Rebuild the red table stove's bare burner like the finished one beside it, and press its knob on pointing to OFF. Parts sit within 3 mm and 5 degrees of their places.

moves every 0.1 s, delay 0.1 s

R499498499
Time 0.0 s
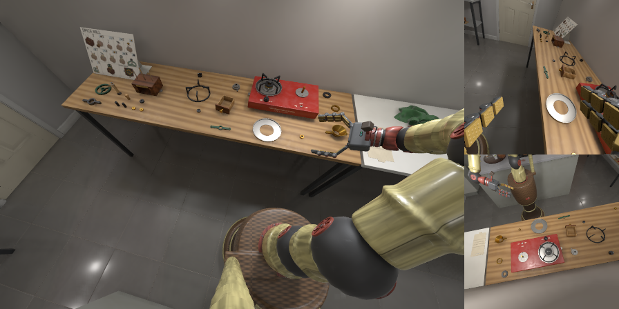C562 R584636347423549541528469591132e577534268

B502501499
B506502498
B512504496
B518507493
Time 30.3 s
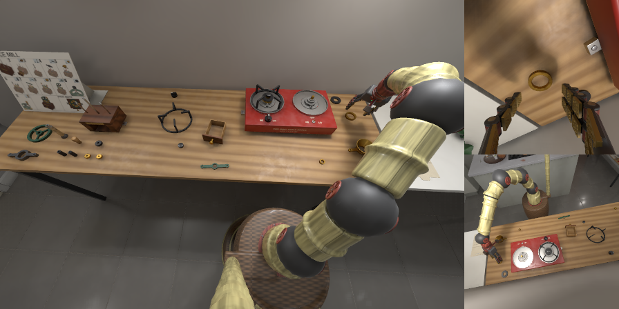C562 R665663405520591535419495559076e593556304

hold
hold
hold
R502505504
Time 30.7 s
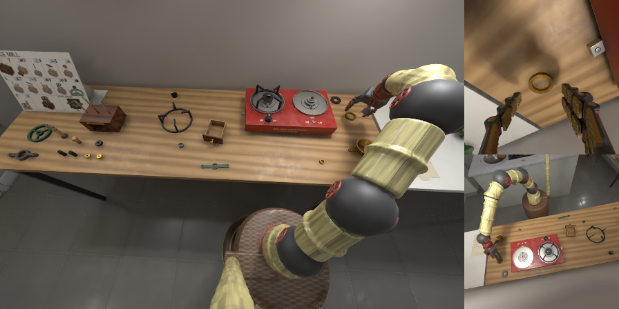C562 R666664405520591536419495559076e593557304

R504512508
R505517509
R503516506
R501512502501500500500
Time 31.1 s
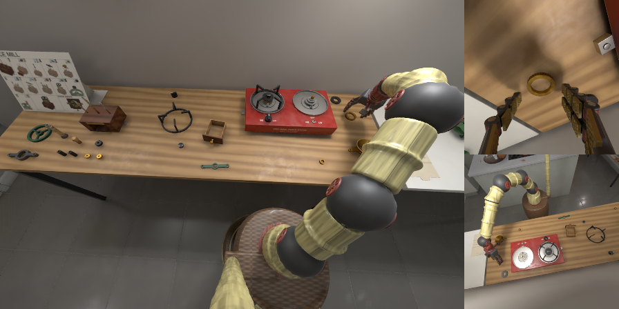C562 R668671409520591535419495559076e596562308

R499510499
R499505499
R499501499
hold
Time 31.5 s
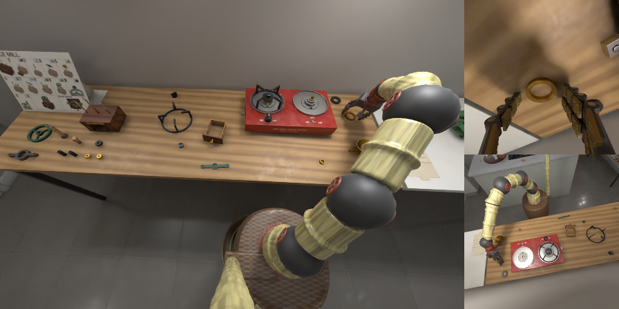C562 R668674409520591536419495559076e597564309

hold
hold
hold
R499497499
hold
hold
hold
R499498499500500500473
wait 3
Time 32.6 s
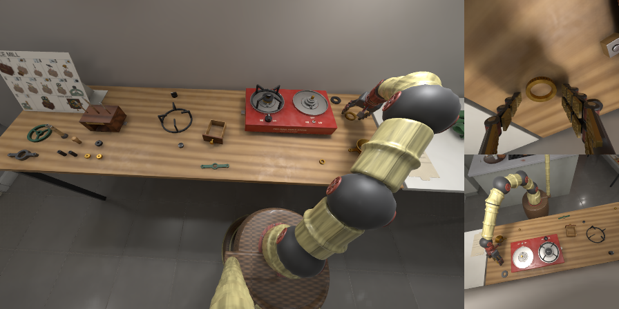C562 R668674409520591536419495559076e597564309

hold
hold
hold
hold
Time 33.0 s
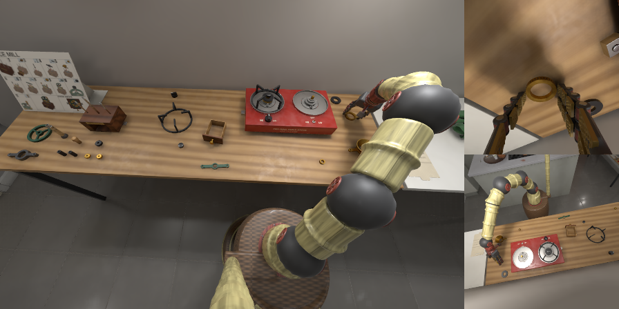C562 R668674409520591536419495559057e597564309

hold
hold
hold
hold
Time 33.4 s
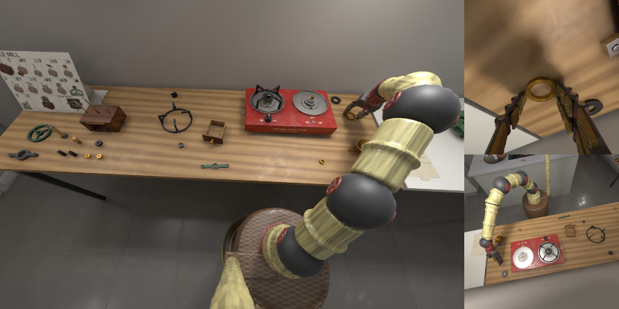C562 R668674409520591536419495559057e597564309

R499496499
R498485499
R495472499
R483461501500498500500
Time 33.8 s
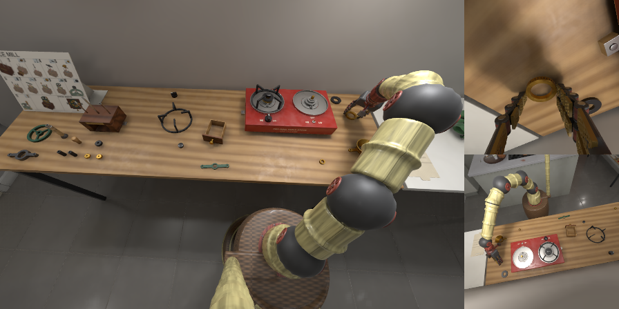C562 R667669409520591536419495559056e595561307

R468459503500496500500
R457460505500494500500
R451464505500493500500
R449469505500493500500
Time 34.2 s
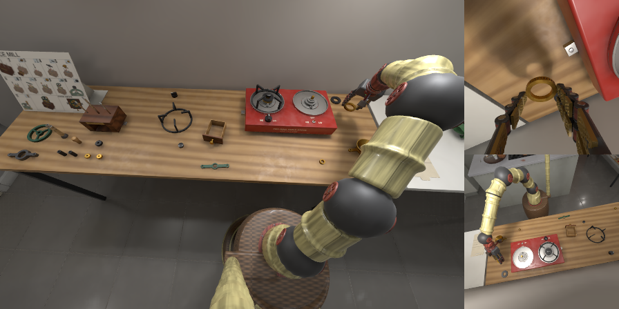C562 R654656410518591537416495553056e589554304

R447471505500493501500
R447472505500492501500
R446472506500492501500
R445473506500492501500
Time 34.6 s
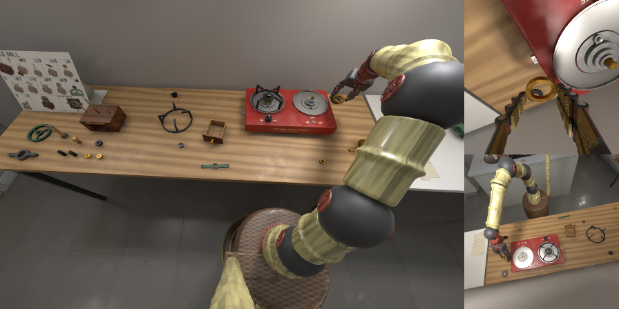C562 R633644413514591539410495544056e578546299

R445476506500492501500
R447483506500492500500
R451493505500492500500
R465505503500494501500
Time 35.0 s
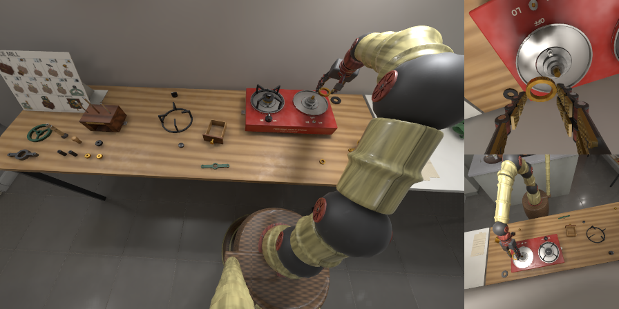C562 R609637416510591540406495533056e567540294

R481513501500497501500
R494512500
hold
R500497499500499500500
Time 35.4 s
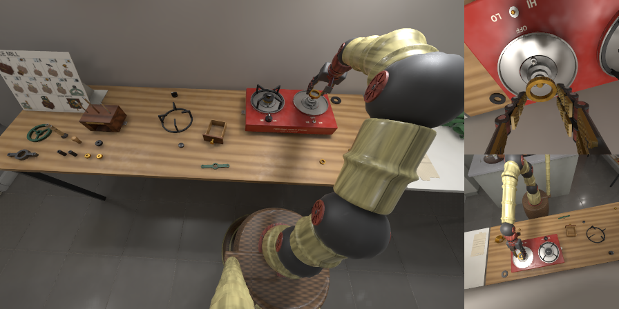C562 R604641416508591540405494531056e566540295

hold
R500498498500500500500
hold
hold
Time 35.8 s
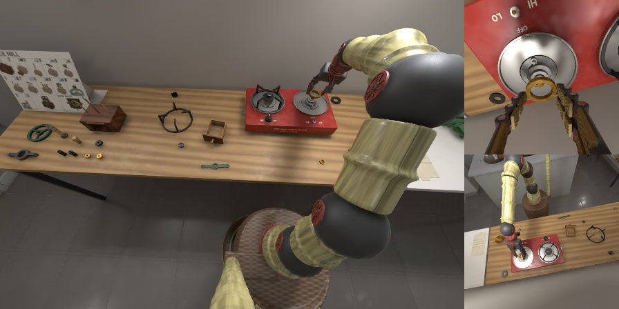C562 R604641416507591540405494530056e566540295

R500498499
R500499499
hold
hold
hold
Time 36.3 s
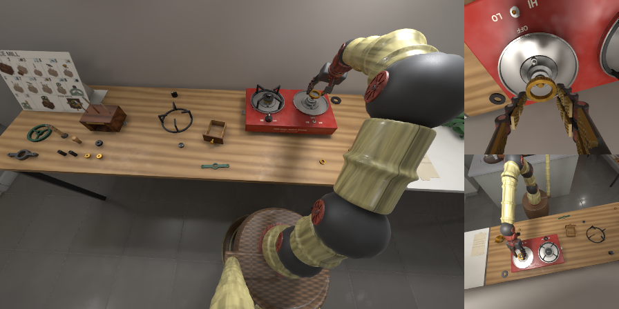C562 R604641416507591540405494530056e566540295

R500505499
R500512499
R500516499
R500513499
R499510498
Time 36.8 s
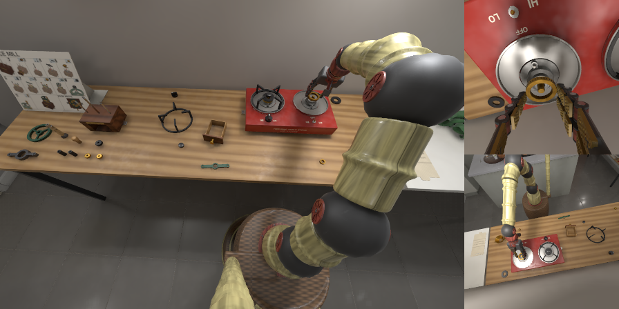C562 R605646416507591540405494530056e567542297

R499507498
R499506498
R500505499
R500503499
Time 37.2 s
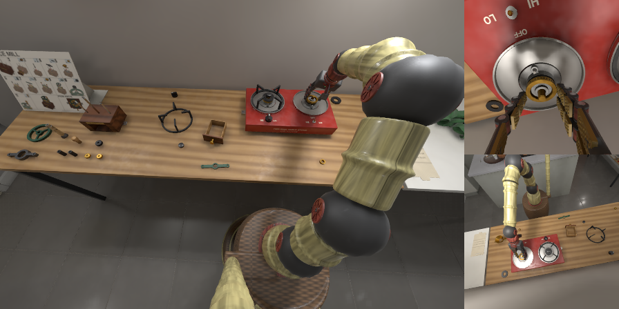C562 R605650416507591540405494530056e567543298

hold
hold
R499499499500500500511
hold
hold
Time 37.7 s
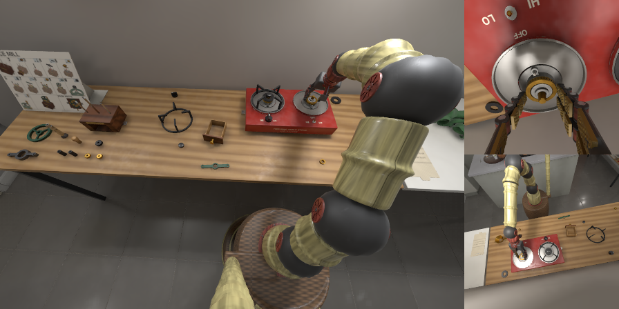C562 R605651416508591540405495530056e567543298

hold
hold
hold
hold
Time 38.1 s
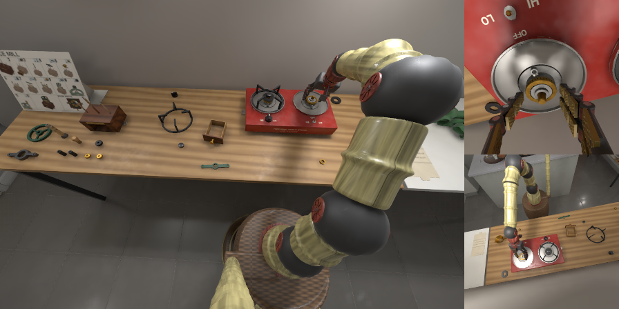C562 R604651416507591540405495530068e567543298

hold
R500491499
R500480499
R507468502500500500510
R518462506499501501500
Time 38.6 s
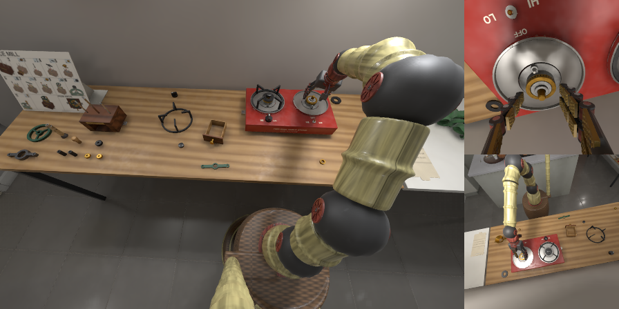C562 R605648416507591540405495530068e567542297

R532468512499502501500
R544482517499504501500
R551497520499504501500
R553505521499504500500
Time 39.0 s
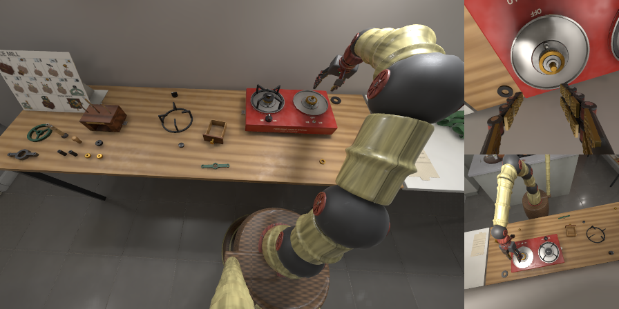C562 R616636421508592539406494533074e572544301

R552510520499504500500
R549514519500504500500
R546521518500503499500
R543528517500503499500
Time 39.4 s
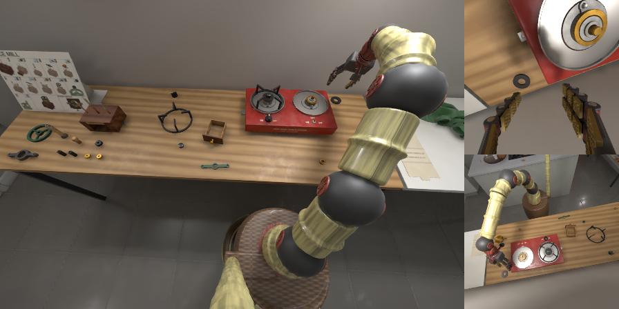C562 R640642431508593536408493539078e587560315

R536534515
R526540510501501498500
R515538506
R506530501
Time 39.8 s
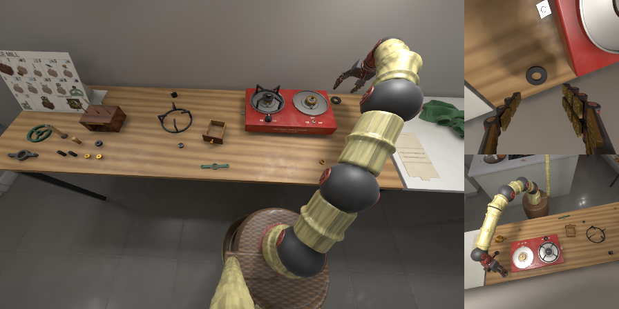C562 R653655436510593535409494541078e593571322

R501517499
hold
R498500499
hold
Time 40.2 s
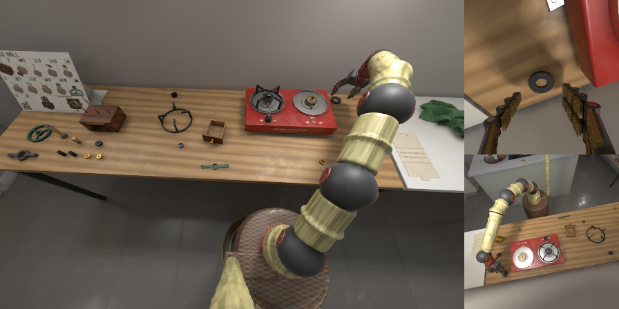C562 R655664437511593536409495540078e595575323

hold
hold
hold
R498497499
hold
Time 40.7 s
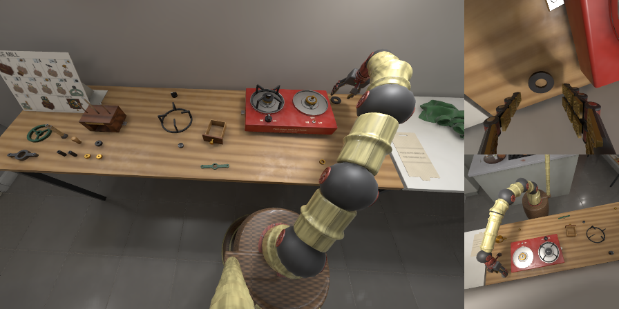C562 R655664437511593536409495541078e595575323

hold
hold
R500505503
R502513507
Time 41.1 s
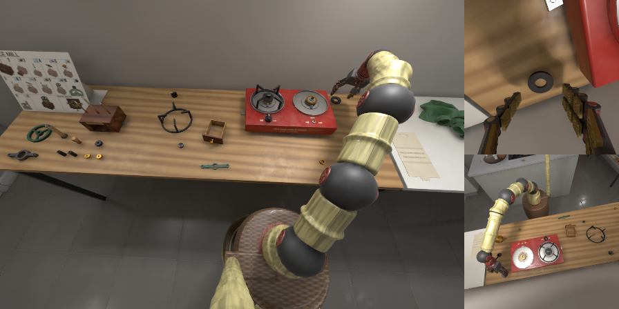C562 R655664437511593536409495541078e595575324

R502518508
R502516506
R500511502
R499509499
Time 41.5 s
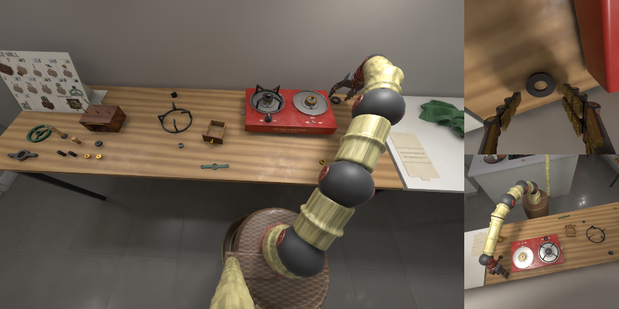C562 R656672440511593536409495541078e596581326

R499504498
hold
R499499499
hold
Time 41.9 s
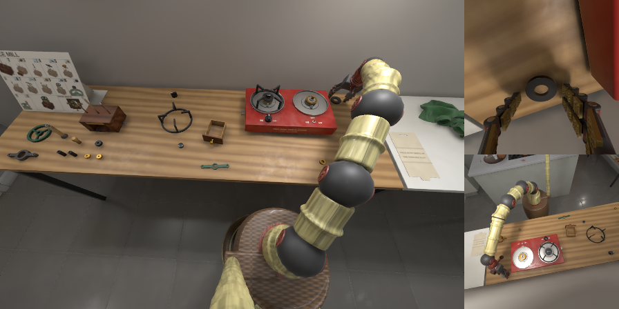C562 R656674440511593536409495540078e596583327

R499498499500500500473
hold
hold
hold
hold
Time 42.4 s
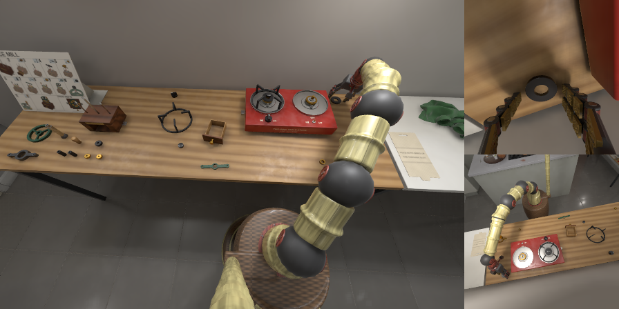C562 R656674440511593536409495541072e596583327

hold
hold
hold
hold
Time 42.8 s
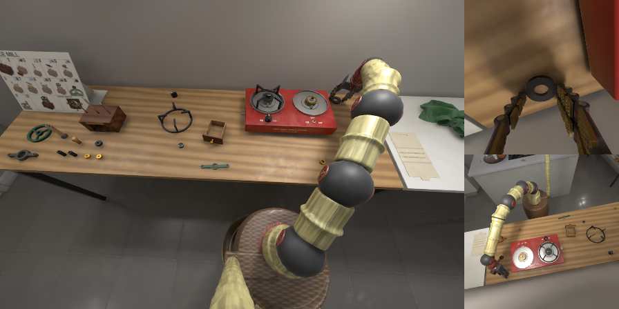C562 R656674440511593536409495541058e597583327

hold
R498496499
R498486499
R497473498
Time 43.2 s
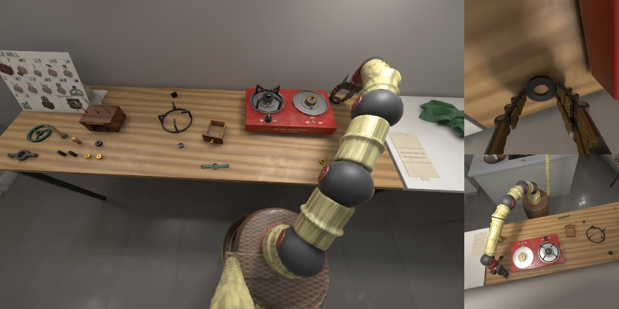C562 R656674440511593536409495541058e596582327

R491458495
R484452491
R475450488500499500500
R468453485500498500500
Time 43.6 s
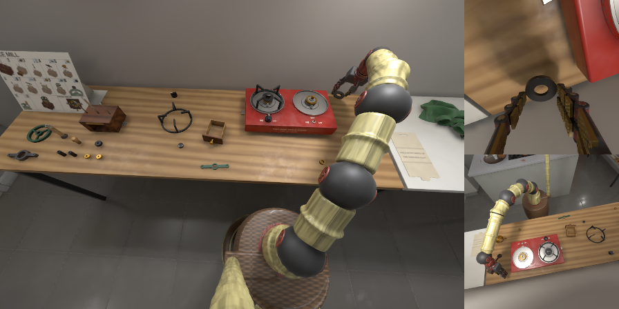C562 R652658438511592537409495540058e591571322

R463458483500498500500
R460461481499498500500
R458463480499498501500
R457465480499497501500
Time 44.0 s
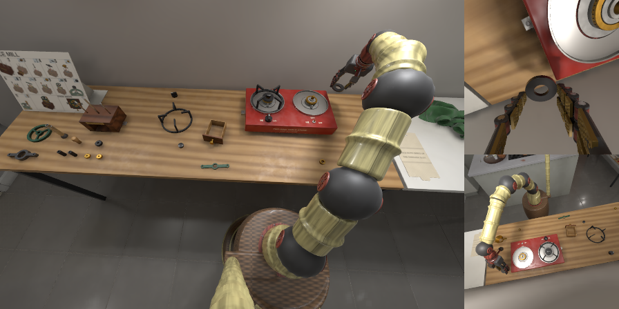C562 R639643432511592537408495538058e584558315

R456468479499497501500
R454472479499496500500
R452479478500496500500
R451491478500496500500
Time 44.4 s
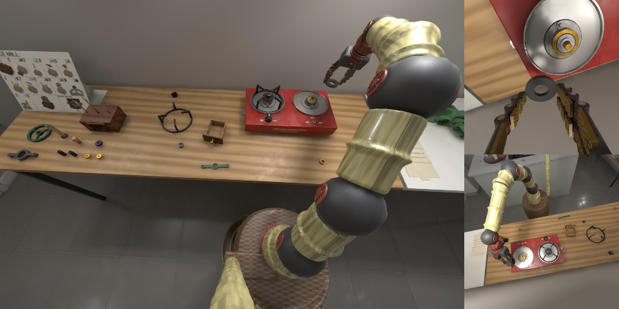C562 R619629423509592537406495533058e571543300

R460511481499497501500
R473527487499498501500
R486533493
R495525497
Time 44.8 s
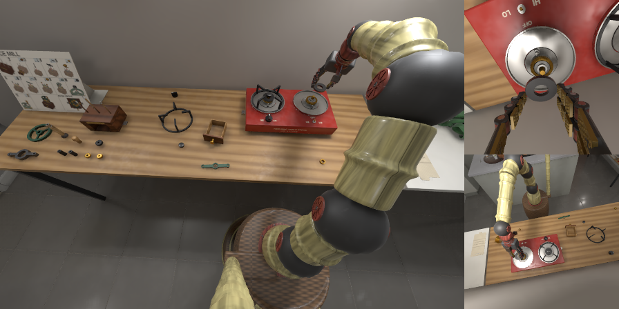C562 R606633418507592537405495530058e567540297

R499511498
hold
hold
hold
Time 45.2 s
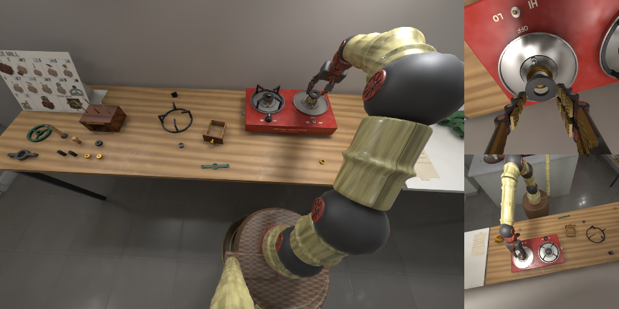C562 R604641416507593537405495530058e567541297

R500506499
R500513499
R500516499
R499511499
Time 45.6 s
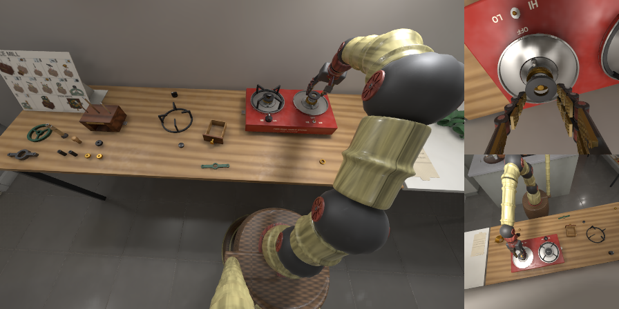C562 R605645417507593537405495530058e567543298

R499508499
R499505499
hold
hold
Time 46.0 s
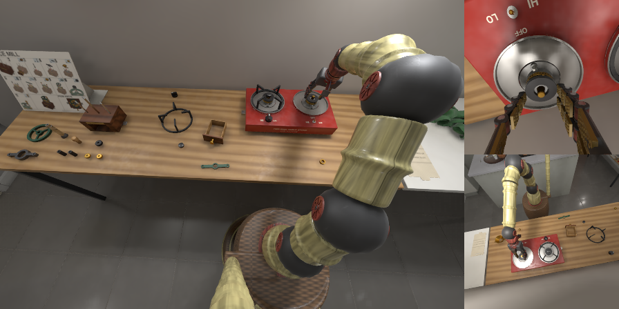C562 R605648417507593537405495530058e567543299

hold
R500499499500500500512
hold
hold
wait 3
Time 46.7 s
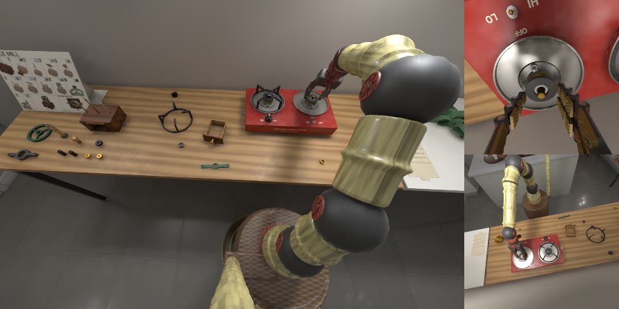C562 R605649417507593537405495530060e568543299

hold
hold
R499492498
R499482498
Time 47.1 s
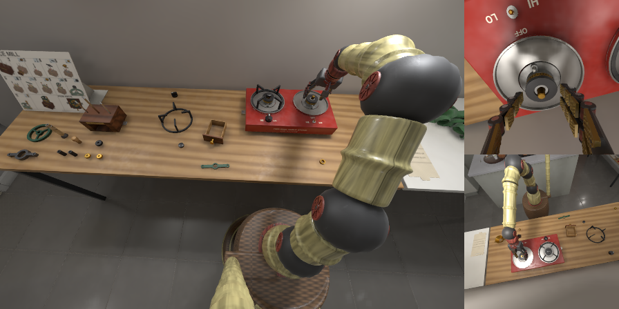C562 R605649417507593537405495530070e568543299

R497471493500500499474
R494465483501500498500
R490466469501501498500
R486472458501501498500
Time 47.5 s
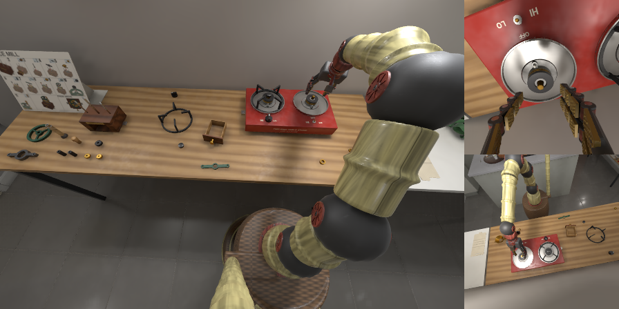C562 R603638412508592538405496530070e565539293

R484479454501500497500
R484484456500500497500
R487488463
R491492472499501499500
